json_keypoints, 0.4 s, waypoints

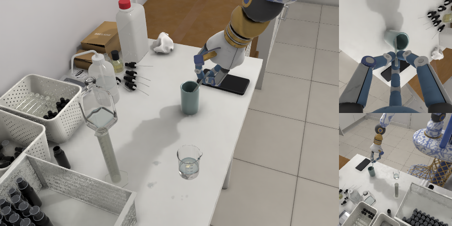R 392 507 138, 11 44 -89, 84 44 32, 2, tips 0 -8 146, 9 6 148, -8 5 147. Camera -202 338 628, 64 30 -71, 38 -92 -5
{"arm": {"points": [378.6, 454.6, 245.0, 382.6, 502.0, 134.3, 401.4, 511.8, 141.4], "thumb": [0.0, -7.9, 146.4], "index": [9.2, 5.6, 148.0], "middle": [-7.7, 4.6, 146.7]}}

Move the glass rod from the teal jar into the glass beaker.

{"arm": {"points": [368.5, 425.3, 335.7, 369.4, 471.8, 224.6, 386.6, 480.9, 230.4], "thumb": [0.0, -3.9, 144.7], "index": [5.2, 1.5, 145.7], "middle": [-5.4, 3.5, 145.3]}}
